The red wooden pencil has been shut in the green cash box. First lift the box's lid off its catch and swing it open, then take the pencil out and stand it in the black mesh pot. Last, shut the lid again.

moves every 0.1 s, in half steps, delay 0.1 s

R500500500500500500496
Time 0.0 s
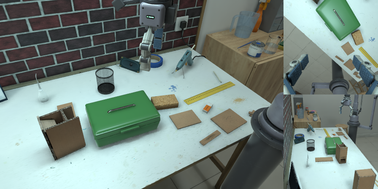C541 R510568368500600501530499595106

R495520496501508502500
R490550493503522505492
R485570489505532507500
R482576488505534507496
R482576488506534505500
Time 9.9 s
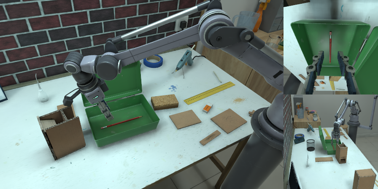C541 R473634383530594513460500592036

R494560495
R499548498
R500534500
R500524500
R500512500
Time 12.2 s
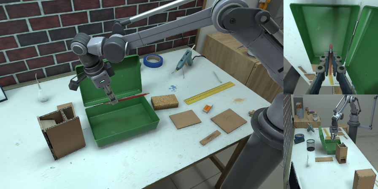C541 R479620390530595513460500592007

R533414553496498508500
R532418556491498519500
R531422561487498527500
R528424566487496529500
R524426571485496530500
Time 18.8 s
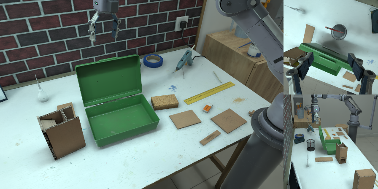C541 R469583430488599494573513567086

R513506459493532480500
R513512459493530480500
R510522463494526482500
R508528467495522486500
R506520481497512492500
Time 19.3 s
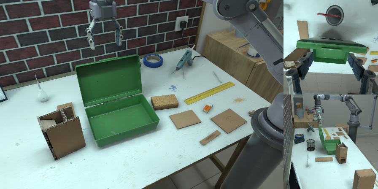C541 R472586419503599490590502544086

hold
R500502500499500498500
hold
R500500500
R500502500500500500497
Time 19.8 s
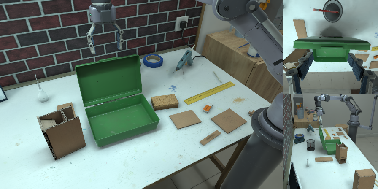C541 R472588418505599489592500540086

R504522499
R506540498
R506540498
R503530498
R502514499
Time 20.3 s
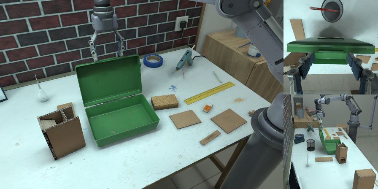C541 R473595417505599489592500540083

hold
R500500500
R500500500500500500460
R500500500500500500460
R500500500500500500460
R500500500500500500460
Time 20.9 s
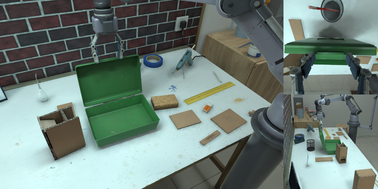C541 R473596417505599489592500540070

R500500500500500500490
R500500500500500500490
R500500500500500500490
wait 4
R515494470504500502500
R529488437508500504500
R538494416511500505500
R540502412510500503500
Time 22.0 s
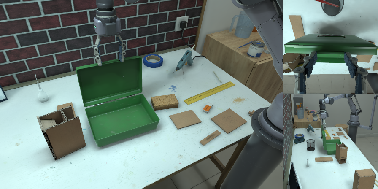C541 R476595411503600492592500540070

R541514409510500503500
R544524410510500503500
R541536417510500503500
R539544420510500503500
R535554428510500503500
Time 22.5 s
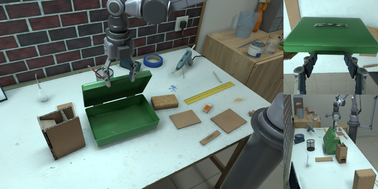C541 R487601385498600503592500540070

R533564432510500503500
R530572442510500503500
R527578449508500501500
R520582459508502501500
R515580470508502501500
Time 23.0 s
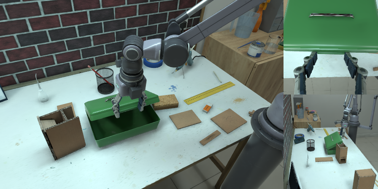C541 R494620369494599513591501541070

R510568480507502503500
R506552488504502499500
R503536493502502499500
R502526496502500499500
R500518497502500499500
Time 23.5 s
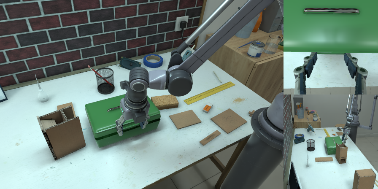C541 R496635365491598518591501540070

R502514499502500499500
hold
R500500500
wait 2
R500500500500502500512
hold
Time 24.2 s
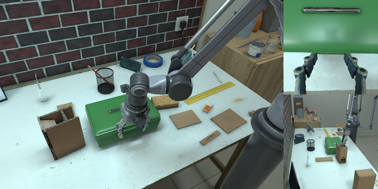C541 R496637365491598519591501541070

hold
hold
R501484494499500498524
R507454485
R509430479
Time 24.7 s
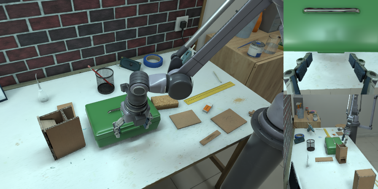C541 R497635364492598519592500540101

R510418476
R510416476
R511420477
R508440484
R504472492
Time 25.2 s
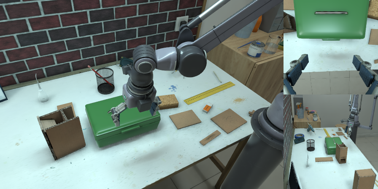C541 R499614358492598518592500540106

hold
hold
hold
hold
hold
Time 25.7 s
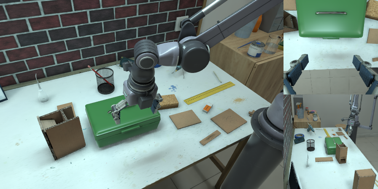C541 R500612357492598519592500540106

hold
hold
hold
hold
hold
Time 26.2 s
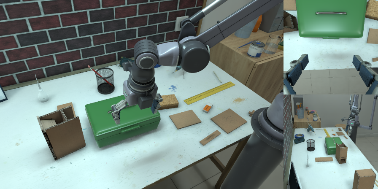C541 R499612358492598519592500540106

done
